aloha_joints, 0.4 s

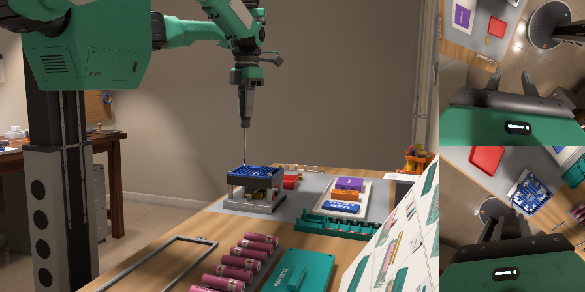R joints 98 1 -107 93 -80 73 -140, 484 118 243, -3 -1 -100, 76 -65 -2, 29. L joints 99 73 -74 129 108 -107 -15, 404 337 441, 0 -1 -100, -96 -28 0, 45. Torso joints 788. Base. Camera 877 -852 309, -43 89 -15, 90 44 -1
[1.732, 1.276, -1.292, 2.247, 1.891, -1.866, -0.265, 0.41, 1.717, 0.013, -1.871, 1.626, -1.404, 1.275, -2.446, 0.26, 0.788, 0.000, 0.000, 0.000]

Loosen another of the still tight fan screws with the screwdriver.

[1.733, 1.277, -1.291, 2.248, 1.892, -1.866, -0.264, 0.41, 1.745, 0.009, -1.879, 1.636, -1.396, 1.260, -2.006, 0.00, 0.788, 0.000, 0.000, 0.000]
